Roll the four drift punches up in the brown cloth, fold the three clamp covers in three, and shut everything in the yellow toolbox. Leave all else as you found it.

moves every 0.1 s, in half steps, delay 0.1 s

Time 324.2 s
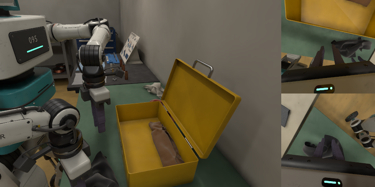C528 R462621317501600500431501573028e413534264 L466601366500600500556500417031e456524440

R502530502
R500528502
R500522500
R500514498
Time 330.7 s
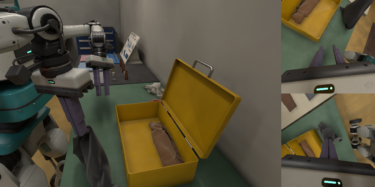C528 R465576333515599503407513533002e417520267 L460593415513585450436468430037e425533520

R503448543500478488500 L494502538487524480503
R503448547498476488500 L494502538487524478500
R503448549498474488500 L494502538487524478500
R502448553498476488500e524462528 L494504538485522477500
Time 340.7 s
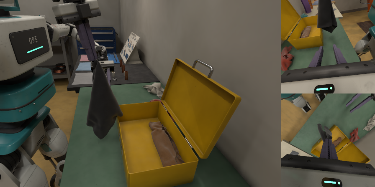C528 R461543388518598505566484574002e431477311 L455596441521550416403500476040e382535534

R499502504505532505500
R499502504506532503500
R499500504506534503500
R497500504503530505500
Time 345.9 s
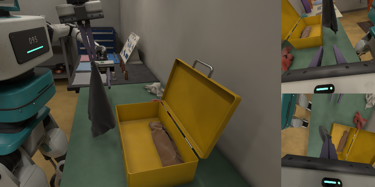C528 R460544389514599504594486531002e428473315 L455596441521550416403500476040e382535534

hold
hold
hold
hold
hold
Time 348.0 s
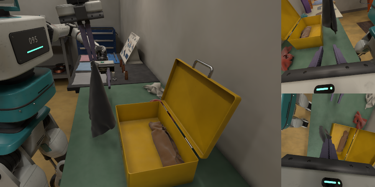C528 R460544389514599504594486531002e428473315 L455596441521550416403500476040e382535534

Le500498500
Le500498502
Le498500502
Le498500502
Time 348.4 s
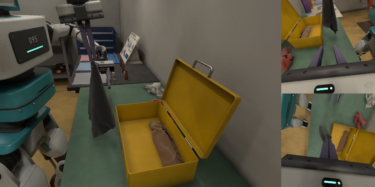C528 R460544389514599504594486531002e428473315 L455596441521550416403500476040e382534534

R500500500 Le498500502
Le500498502
Le500498500
Le500500502
Le498498502
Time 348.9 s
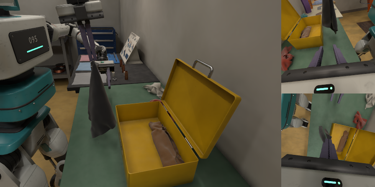C528 R460544389514599504594486531002e428473315 L455596441521550416403500476040e382534534

Le500498502
Le516464499
hold
Le529448498
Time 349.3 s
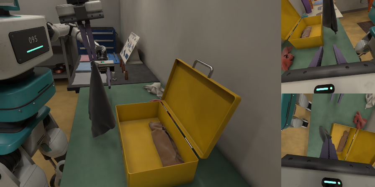C528 R460544389514599504594486531002e428473315 L455596441522550416403500475040e382534534

Le535442497
L498500490e548434493
Le556430491
Le560428489
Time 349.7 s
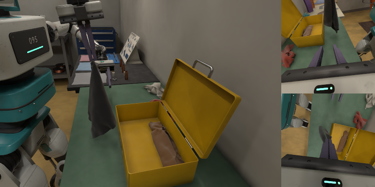C528 R460544389514599504594486531002e428473315 L456596444524550417404500473040e382529534

Le567434484
Le557444485
Le539460486
Le524468488
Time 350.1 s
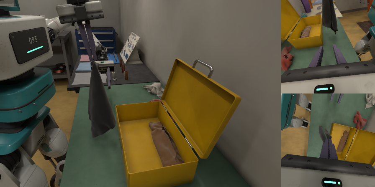C528 R461544389514599504594486531002e428473316 L455596441521550416403500476040e392517532

Le522470487
L498500498498498500500e511484494
L495498491492494497500e489512506
L490498484485488494500e467542517
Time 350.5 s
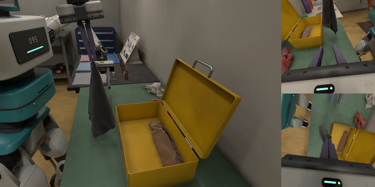C528 R461544389514599504594486531002e428473315 L455596440522549416403500475040e396511529

L488498476481484491500e450562523
L487496470478482488500
L485496463474480488500
L488496462475482490500
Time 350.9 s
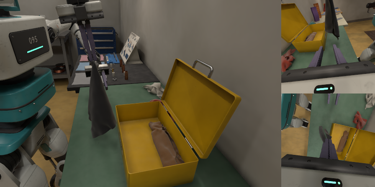C528 R460544389514599504594486531002e428473315 L452595435537533413407503462040e386524533

L491498468481486491500
L492500472485488494500
L492498470485490494500e473568494
L497498469485488494500e441592487
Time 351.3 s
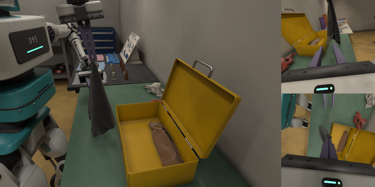C528 R460544389514599504594486531002e428473315 L450595427547517414412501452040e382537534

L499500469485486494500e427606476
L501500470489488494500e446588471
L506500464493494495497e468572473
L508502463496498497500e484560473
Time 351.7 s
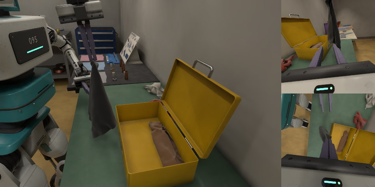C528 R460544389514599504594486531002e428473315 L450595420555506417417500444040e370558529

L508502465e497548477
L509502465
L514502464
L518504464
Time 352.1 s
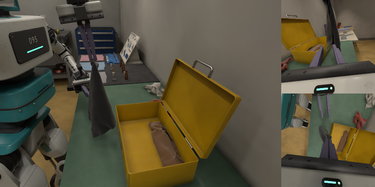C528 R460544389514599504594486531002e428473315 L453595412556505417417500444037e368570524

L519506467
L519504471
L518504474
L513504480
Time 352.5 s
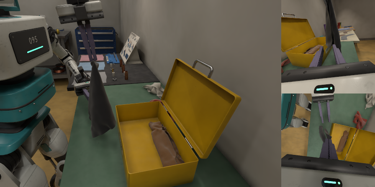C528 R460544389514599504594486531002e428473315 L457596405556505417417500444037e374578519

L508502487
L505502495
hold
hold
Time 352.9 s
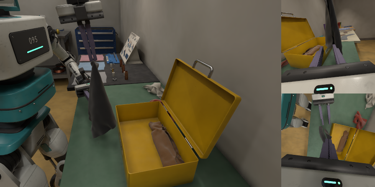C528 R460544389514599504594486531002e428473315 L459597402556505417417500444037e376581517

L503500494
L508502487
L511506481
L514508476
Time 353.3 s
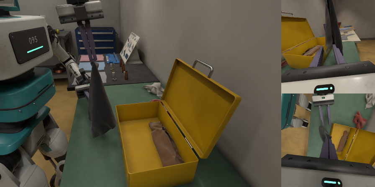C528 R460544389514599504594486531002e428473315 L460597400556505417417500444037e378583516

L514504476
L514502478
L514500478
L514500478
